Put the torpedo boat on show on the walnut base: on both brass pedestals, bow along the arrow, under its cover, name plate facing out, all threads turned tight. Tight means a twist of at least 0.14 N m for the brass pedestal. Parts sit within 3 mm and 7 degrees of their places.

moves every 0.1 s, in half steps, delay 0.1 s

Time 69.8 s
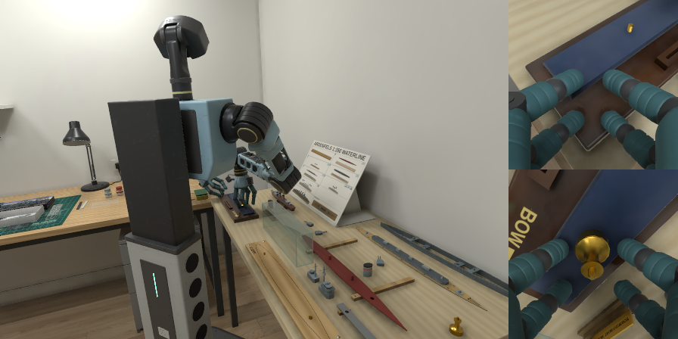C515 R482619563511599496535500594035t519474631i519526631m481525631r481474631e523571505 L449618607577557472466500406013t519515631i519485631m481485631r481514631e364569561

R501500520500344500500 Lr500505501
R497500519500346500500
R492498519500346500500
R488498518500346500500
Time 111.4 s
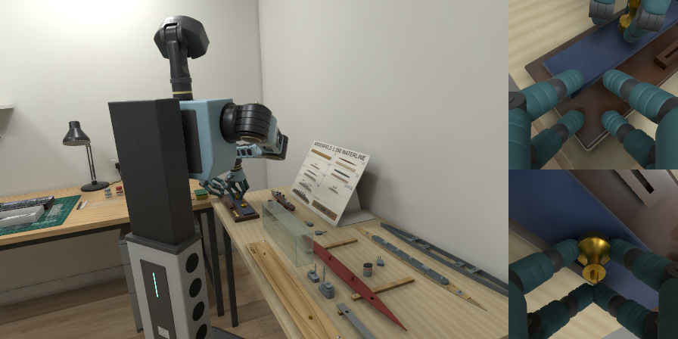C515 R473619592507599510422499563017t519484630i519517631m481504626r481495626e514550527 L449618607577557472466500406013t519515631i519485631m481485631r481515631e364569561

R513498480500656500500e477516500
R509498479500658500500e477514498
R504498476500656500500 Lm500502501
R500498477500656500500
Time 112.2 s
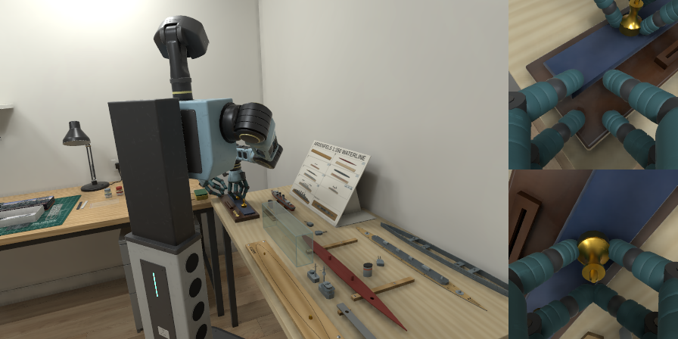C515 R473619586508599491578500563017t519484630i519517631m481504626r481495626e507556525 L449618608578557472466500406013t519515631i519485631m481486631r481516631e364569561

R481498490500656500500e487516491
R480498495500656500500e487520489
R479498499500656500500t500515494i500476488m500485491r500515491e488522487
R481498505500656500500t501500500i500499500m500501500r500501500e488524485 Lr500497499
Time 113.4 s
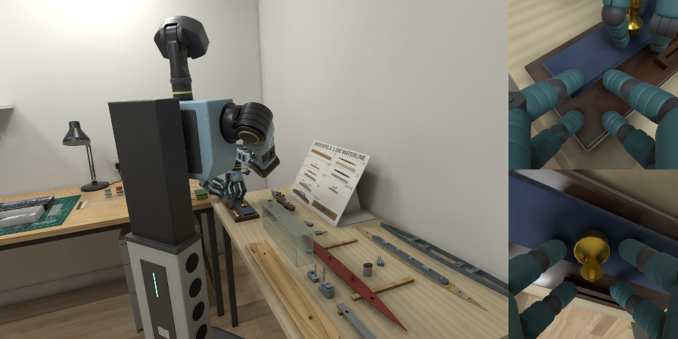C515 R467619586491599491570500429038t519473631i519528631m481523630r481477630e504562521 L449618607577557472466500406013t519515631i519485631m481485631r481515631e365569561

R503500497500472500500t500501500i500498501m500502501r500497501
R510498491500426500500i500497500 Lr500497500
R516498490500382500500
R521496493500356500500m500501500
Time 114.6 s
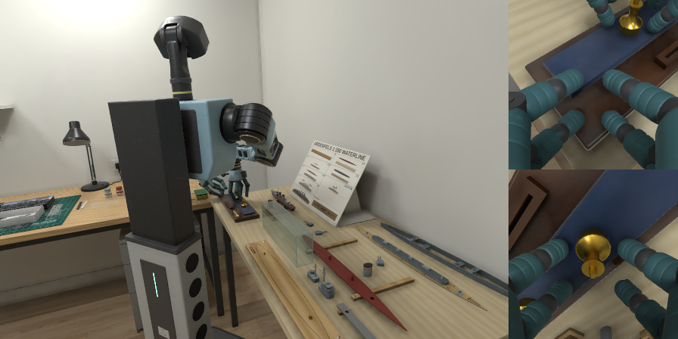C515 R474619588512599496527500596035t519474631i519526631m481526631r481474631e509553526 L449618607577557472466500406013t519515631i519485631m481485631r481515631e364569561

R499498521500344500500 Lr500498499
R495498520500346500500
R490498517500346500500e522482505
R485500514498346501500e519478503 Lm500500499
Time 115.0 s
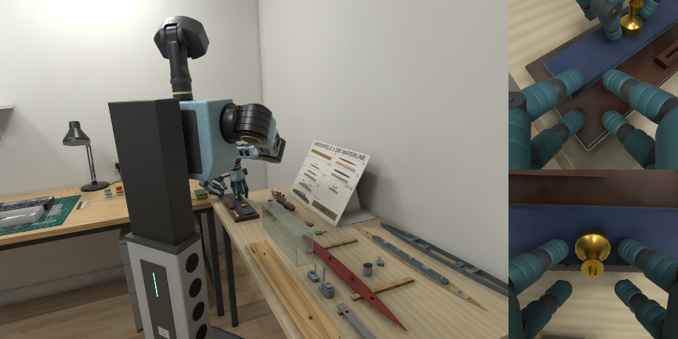C515 R474619592510599507443500582035t519474631i519526631m481526631r481474631e513551527 L449618607577557472466500406013t519515631i519485631m481485631r481515631e364569561

R484500510500344500500
R481500507500344500500
R480500503501344502500
R479500499500344500500
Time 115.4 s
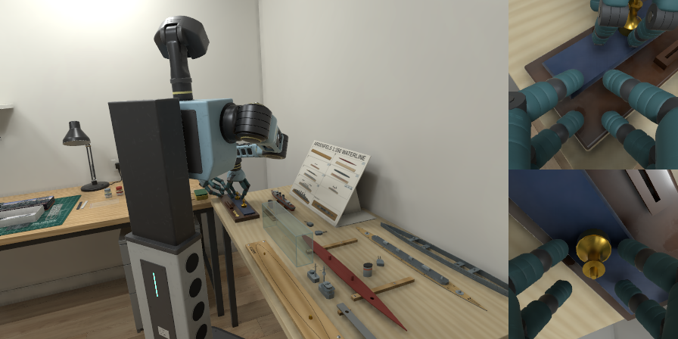C515 R470619593501599512400500507035t519474631i519526631m481526631r481474631e516548527 L449618607577557472466500406013t519515631i519485631m481484631r481515631e364569561

R480502495500344500500 Lm500501501
R482502488500344500500
R485502483500344500500t500512500i500489500m500488500r500512500e500488506 Lr500498500
R487500481500344500500
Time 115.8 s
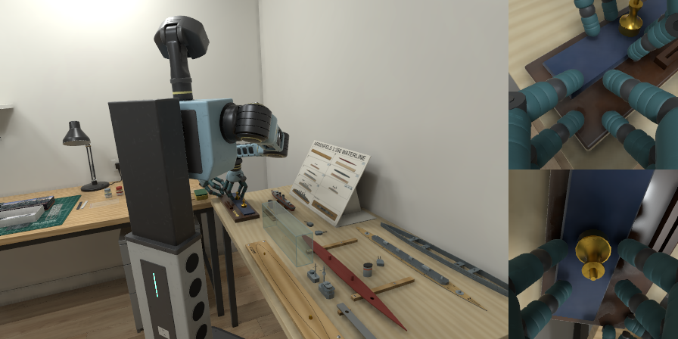C515 R467619592491599508432500427031t519477631i519524631m481524631r481476631e516547528 L449618607577557472466500406013t519515631i519485631m481485631r481515631e364569561

R493500487501398502500t500513500i500489500m500488500r500513500
R499500498501492502500t500500499i500499500m500494499r500506499
R506500509501580502500t500503498i500497499m500498499r500502499
R512502513500632500500t500515494i500480492m500483492r500516492
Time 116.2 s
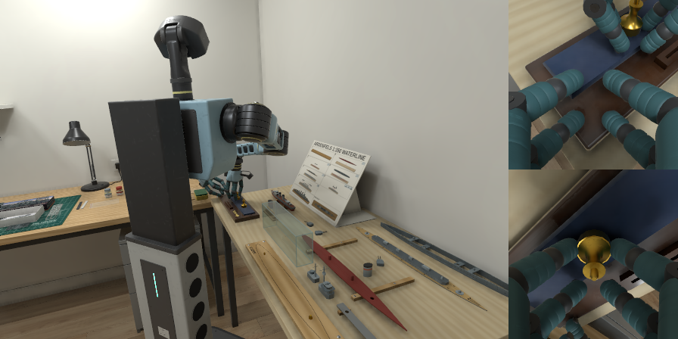C515 R466619591489599506453500412021t519482631i519519632m481513631r481487631e516547528 L449618607577557472466500406013t519515631i519485631m481485631r481515631e364569561

R516500512500650500500t500526488i500465481m500469481r500531481e499506498
R519500510500656500500t500532482i500456470m500463472r500537472e498506499
R520500505500656500500i500456469m500469475r500531475e494506500
R521500501501656502500e491510498
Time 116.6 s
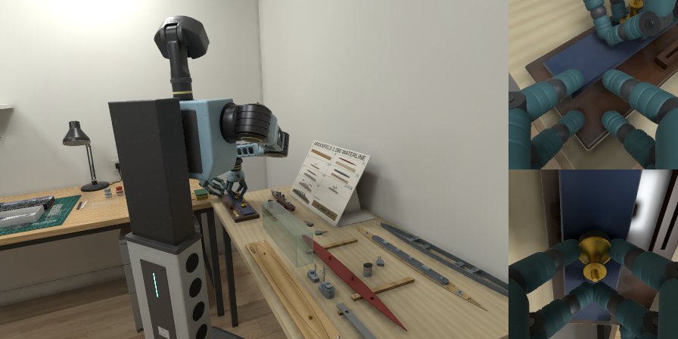C515 R469619593496599511405500468017t519485631i519518631m481505627r481495627e516548528 L449618607577557472466500406013t519515631i519485631m481485631r481515631e364569561

R522500496500656500500i500457470
R521500493500658500500
R517500487500658500500
R514500484502656499500
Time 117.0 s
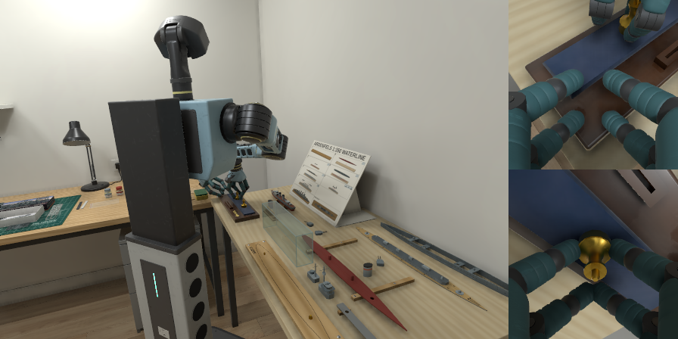C515 R472619593506599510416500554017t519485631i519518631m481505627r481495627e515549527 L449618607577557472466500406013t519515631i519485631m481485631r481515631e364569561

R511500480502656499500e480514501
R507500480499656498500
R503500479499658498500
R499500480500656500500
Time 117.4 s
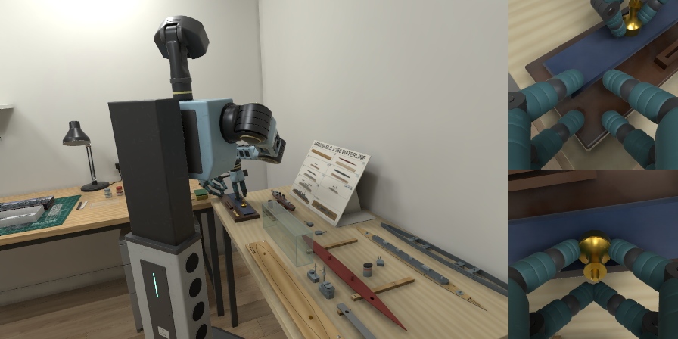C515 R474619589512599502488500599017t519485631i519518631m481505627r481495627e512552527 L449618607577557472466500406013t519515631i519485631m481485631r481515631e364569561

R495500481500656500500
R491500482500656500500e482516494
R488500485500658500500e482516494
R484500488500658500500e483518492
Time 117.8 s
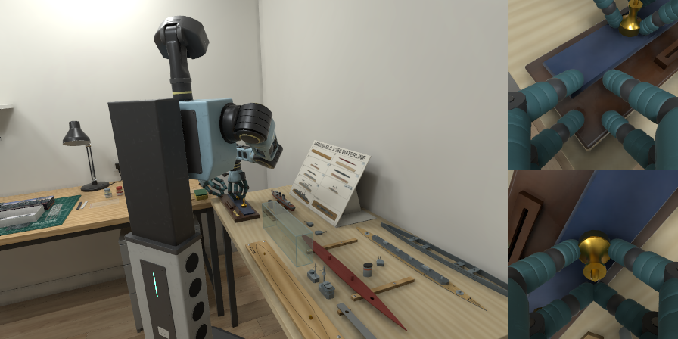C515 R472619586508599491577500563017t519485631i519518631m481505627r481495627e508556525 L449618607578557472466500406013t519515631i519485631m481485631r481515631e364569561

R483500492498658501500e485518489
R480500495498656501500e485520489
R482500501498656501500t500516493i500475488m500483489r500517489e486522487
R483500505500656500500t500499500i500499500m500501500r500501500e488524485
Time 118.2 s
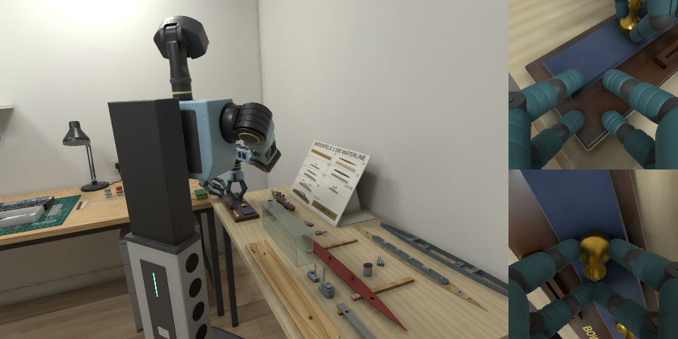C515 R469619585498599488598500480017t519484631i519518631m481505627r481495627e505559523 L449618607578557472466500406013t519515631i519485631m481485631r481515631e364569561

R487500505500630500500t500498500i500502500m500502500r500498500e490522486 Lm500500499
R491500504500584500500t500497500i500504500m500504500r500496500
Rt500492499i500510499m500512501r500487501
Rt500491499i500510499m500514502r500485502
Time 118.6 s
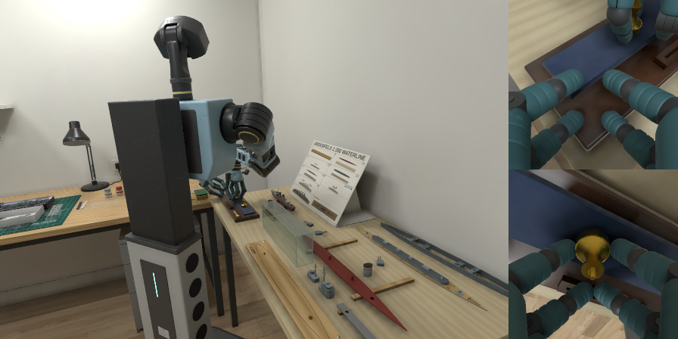C515 R467619586492599491572500430024t518480631i519521631m481509628r481492628e504562522 L449618607577557472466500406013t519515631i519485631m481484631r481514631e364569561

Rt500492500i500505500m500514503r500486503 Lm500501500r500499500
R501500498t500499500i500500501m500509502r500491502
hold
Rt500502500i500498500m500503500r500497500 Lm500501501
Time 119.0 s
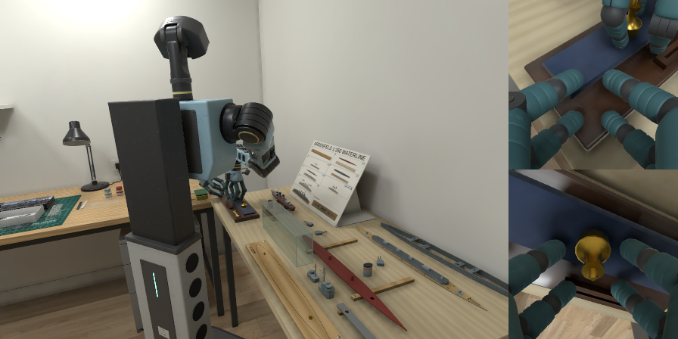C515 R467619586492599491570500429037t518473631i519527631m481523631r481477631e504562521 L449618607577557472466500406013t519515631i519485631m481484631r481515631e365569562

R501500498500492500500
R505500495500450500500m500501500r500499500
R513498493500402500500i500499500 Lr500499500
R518496491500366500500i500499500
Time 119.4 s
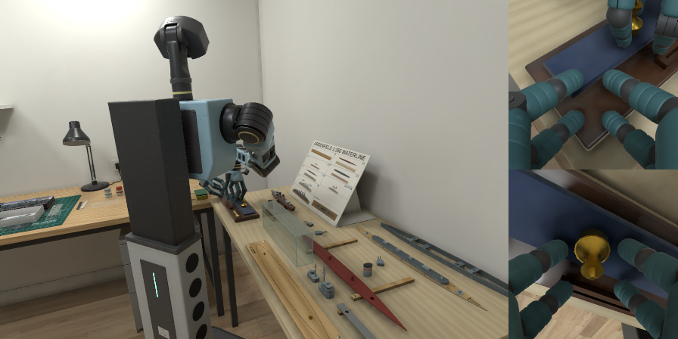C515 R467619585494599490584499446035t518474631i519526631m481525631r481475631e504561522 L449618607577557472466500406013t519515631i519485631m481485631r481515631e364569561

R523496494498350501500
R524498498498346501500e515472517
R523498502498344501500e515472517
R521498509499344502500e516474512
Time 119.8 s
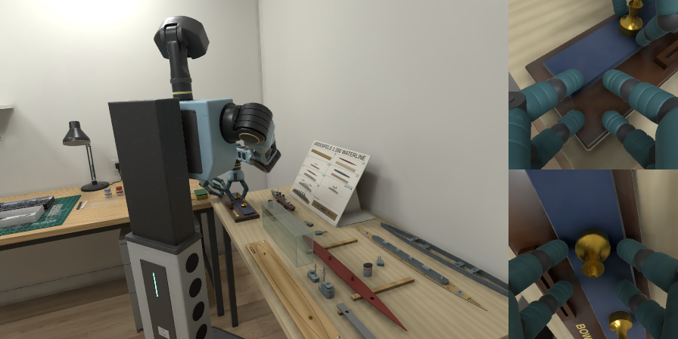C515 R471619585504599488596499529035t518474631i519525631m481525631r481475631e506557525 L449618607577557472466500406013t519515631i519485631m481485631r481515631e364569561

R518498512499344502500e515478511
R514498515500346500500e517478510
R513500517500346500500
R509498520500346500500
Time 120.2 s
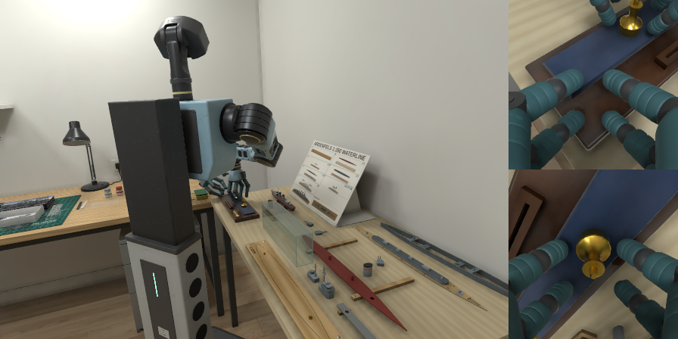C515 R474619587512599496538500593035t518474631i519525631m481525631r481475631e509554526 L449618607577557472466500406013t519515631i519485631m481485631r481515631e364569561

R503500520498344501500
R497498519498344501500
R492500519500344500500
R488498518500344500500e520482505
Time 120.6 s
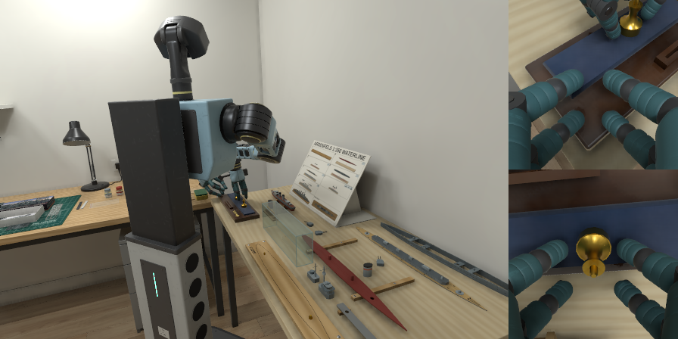C515 R474619591511599505452501588035t518474631i519525631m481525631r481475631e512551527 L449618607577557472466500406013t519515631i519485631m481485631r481515631e364569561

R483500515501344502500e520480505
R482500509500344500500
R481500505500344500500
R479500499500344500500
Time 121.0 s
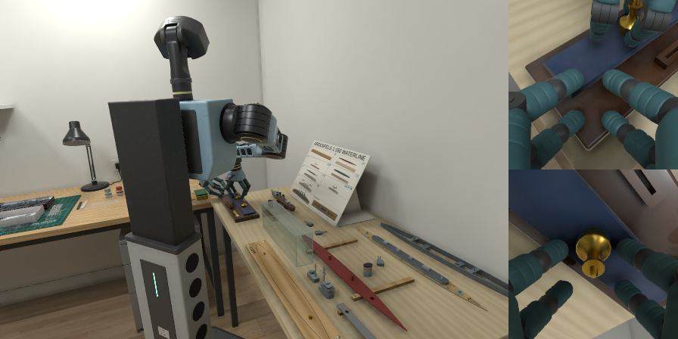C515 R471619593502599512402500517035t518474631i519525631m481525631r481475631e515548528 L449618607577557472466500406013t519515631i519485631m481485631r481515631e364569561

R480500495500346500500
R481502490500346500500
R482502488500344500500t500505500i500494500m500495500r500505500
R485502483500344500500t500511500i500488500m500489500r500511500e497488505 Lm500499500
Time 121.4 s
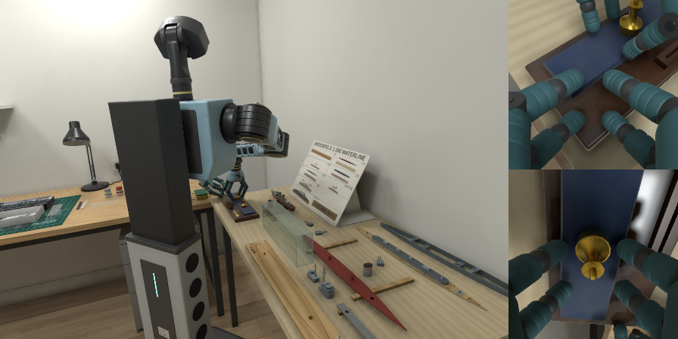C515 R467619592493599509424500435033t518475631i519524631m481524631r481476631e516548528 L449618607577557472466500406013t519515631i519485631m481485631r481515631e364569561

R489500482501360502500t500511500i500488500m500489500r500511500
R498500492501442502500t500511500i500493500m500489500r500510500
R505500505500538500500t500505497i500488495m500491496r500509496
R511502512500612500500t500517491i500471484m500477487r500523487
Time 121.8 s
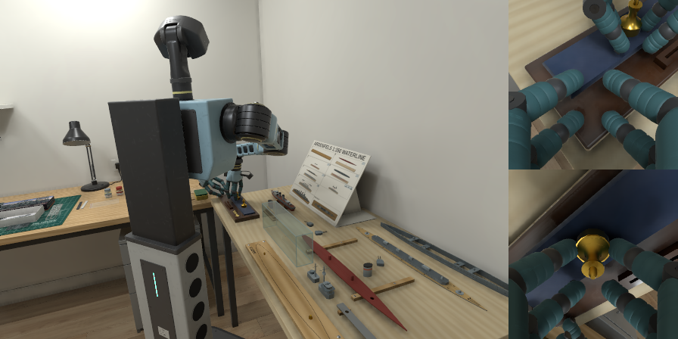C515 R466619591489599505461500408019t518483632i519518632m481512630r481488630e516546528 L449618607577557472466500406013t519515631i519485631m481485631r481515631e365569561

R514502513500646500500t500526484i500458470m500467475r500533475e501506498
R520500511500654500500m500472479r500528479
R521500509500656500500t500529484i500458470m500472479r500528479
R524500504500656500500r500528480
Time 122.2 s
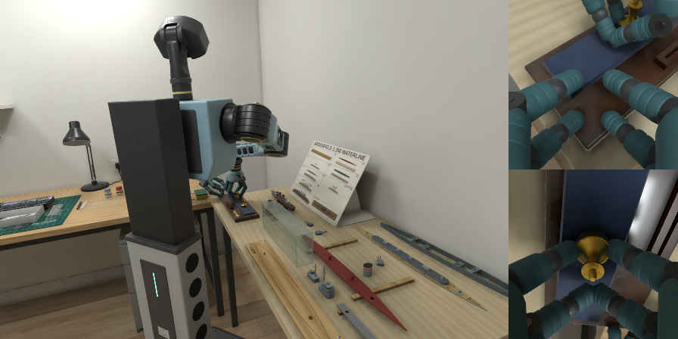C515 R468619593496599511405500468017t518483630i519516631m481505626r481495626e516548528 L449618607577557472466500406013t519515631i519485631m481485631r481515631e364569561

R525500500502656499500
R523500494502656499500t501528485e489510499
R522500488502656499500
R519500485500656500500 Lm500501500
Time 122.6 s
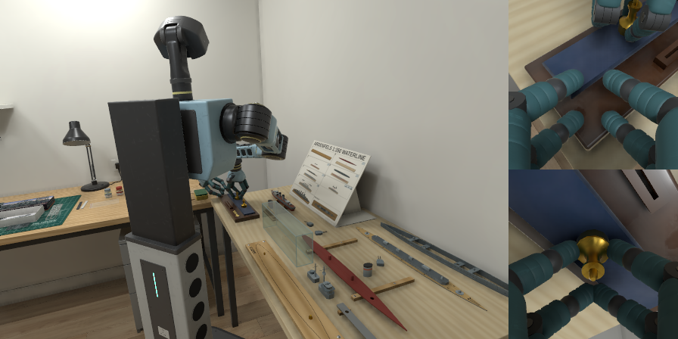C515 R472619593506599510416499554017t519483630i519516631m481505626r481495626e514550527 L449618607577557472466500406013t519515631i519485631m481485631r481515631e364569561

R516500481500656500500
R511500479500656500500
R506500476499656498500e477512498
R500500475499656498500
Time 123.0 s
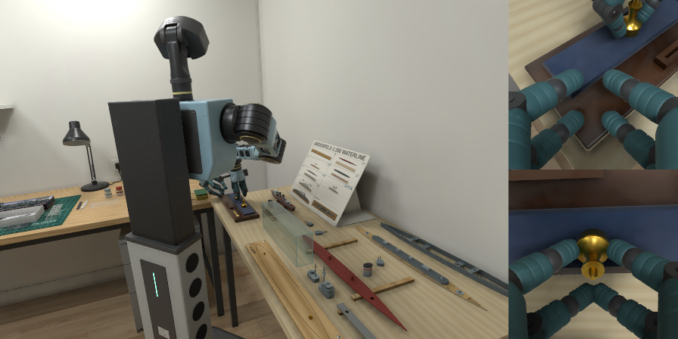C515 R474620590511599503478499598017t519483630i519516631m481505626r481495626e512552527 L449618607577557472466500406013t519515631i519485631m481485631r481515631e364569562

R496500476500656500500
R492500477500656500500 Lr500500501
R487500481500656500500
R484500486498656501500e480516493 Lm500500501
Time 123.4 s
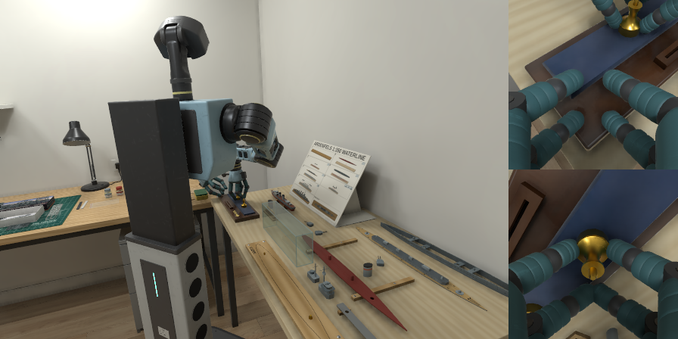C515 R474620586510599493562499579017t519483630i519516631m481505626r481495626e509555526 L449618607577557472466500406013t519515631i519485631m481485631r481515631e364569562

R480500489498656501500e483516492
R480500493500656500500e487516491
R479500497500656500500t499522490i500466480m500478486r500522486
R480500503500656500500t500508497i500487495m500492496r500508496
